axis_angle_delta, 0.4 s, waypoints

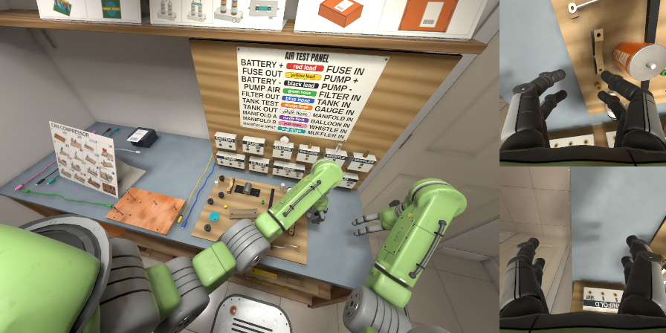R 447 -370 148, 11 -5 -99, -8 99 -6, 126, tips 18 -74 147, 18 74 147, -18 74 147, -18 -74 147. L 484 -134 102, 0 -1 -100, 29 96 -1, 52, tips 18 34 147, 18 -34 147, -18 -34 146, -18 34 147. Base. Camera 110 15 750, 65 15 -74, 23 -97 0

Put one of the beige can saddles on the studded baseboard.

right position: 0.0 0.0 0.0; rotation: -0.98 -0.16 -0.07 0.1; index: 0.0 0.0 0.0; middle: 0.0 0.0 0.0; ring: 0.0 0.0 0.0
left position: -1.4 0.4 0.5; rotation: -0.08 -0.02 -1.00 29.2; gripper: 9.8; thumb: 0.0 2.2 0.0; index: 0.0 -2.3 0.0; middle: 0.0 -2.3 0.0; ring: 0.0 2.3 0.0
base: 0.0 0.0 0.0
